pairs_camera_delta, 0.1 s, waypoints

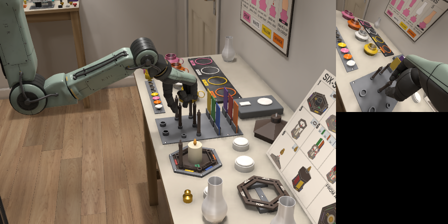R 40 -22 1333, 9 86 51, 80 -37 48, 11, tips 19 35 149, 21 77 150, 8 53 89, -13 49 80. Base. Camera 1556, -3 -88 -47

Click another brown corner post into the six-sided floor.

position x=-1 y=+0 z=+0 grip=-9 thumb thumb_x=+0 thumb_y=+6 thumb_z=+0 index index_x=+0 index_y=-7 index_z=+0 middle middle_x=+0 middle_y=-1 middle_z=+0 ring ring_x=+0 ring_y=+0 ring_z=-1
